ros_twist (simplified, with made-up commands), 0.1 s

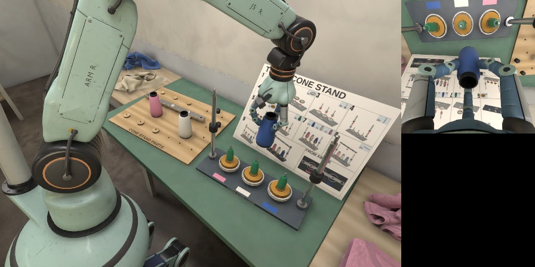R 382 -292 981, 1 1 -100, 62 78 1, 37, tips 0 -26 146, 23 13 146, -23 13 146. Base. Camera -157 -409 1397, 62 42 -66, 55 -84 -1

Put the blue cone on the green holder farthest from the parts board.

twist: {linear: {x: -0.157, y: -0.188, z: 0.031}, angular: {x: 0.00, y: 0.00, z: 0.00}}
gripper: {position: 0.022}
thumb: {thumb_x: 0.000, thumb_y: 0.000, thumb_z: 0.000}
index: {index_x: 0.000, index_y: 0.000, index_z: 0.000}
middle: {middle_x: 0.000, middle_y: 0.000, middle_z: 0.000}
cmd_vel: {linear: {x: 0.000, y: 0.000}, angular: {z: 0.00}}
